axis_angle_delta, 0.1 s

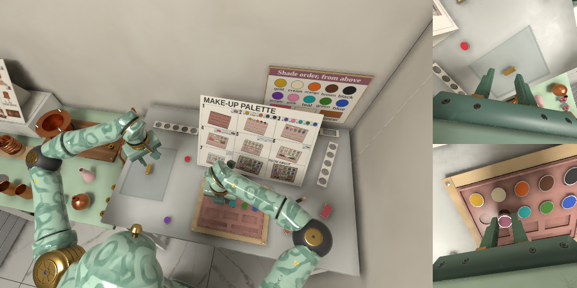R 511 -76 45, -1 0 -100, 16 -99 0, 24. L 535 205 141, 0 0 -100, -82 57 -1, 40. Base. Camera 240 -207 935, 47 22 -86, 35 -93 -5

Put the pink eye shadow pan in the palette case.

right position: 0.1 0.0 -0.4; gripper: 1.6
left position: 0.0 0.0 0.0
